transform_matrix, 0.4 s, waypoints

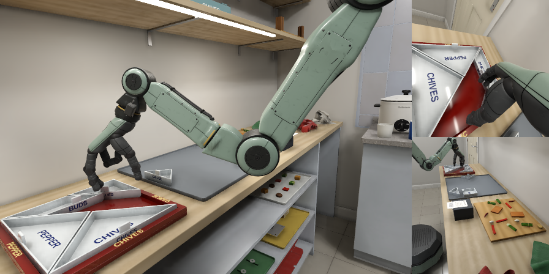R 574 296 96, -14 -11 -98, 77 61 -18, 92, tips 19 1 149, 31 112 150, 8 111 150, -13 48 80. Base. Camera -2 628 333, 61 -76 -21, -78 -62 -4
matrix: -0.621 0.771 -0.141 0.574 0.784 0.612 -0.110 0.296 0.002 -0.178 -0.984 0.096; gripper: 0.092; thumb: 0.019 0.001 0.149; index: 0.031 0.112 0.150; middle: 0.008 0.111 0.150; ring: -0.013 0.048 0.080
base: 0.000 0.000 0.000

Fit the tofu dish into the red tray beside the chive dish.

matrix: -0.201 0.968 -0.147 0.574 0.980 0.198 -0.035 0.177 -0.005 -0.151 -0.988 0.095; gripper: 0.115; thumb: 0.019 -0.012 0.148; index: 0.030 0.125 0.149; middle: 0.008 0.125 0.150; ring: -0.013 0.049 0.079
